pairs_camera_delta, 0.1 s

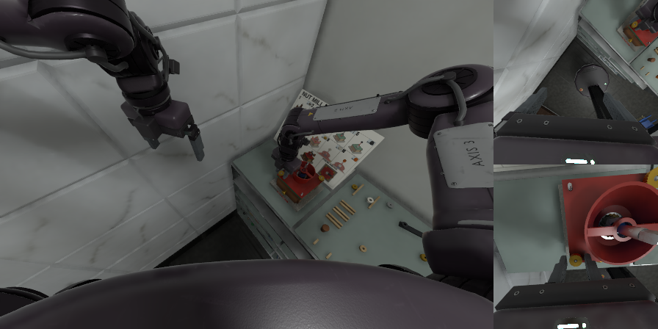R 151 35 736, 0 57 82, 62 64 -45, 34. L -163 -37 397, 0 58 82, 95 25 -17, 110. Base. Camera 744, 0 -57 -82

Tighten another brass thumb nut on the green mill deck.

R: position x=+0 y=+1 z=+0 rotation rx=-0.1 ry=+0.0 rz=+0.0 grip=-34 | L: position x=+0 y=+0 z=+0 rotation rx=+0.0 ry=+0.0 rz=+0.0 | base forward=+0 left=+0 turn_left=+0.0
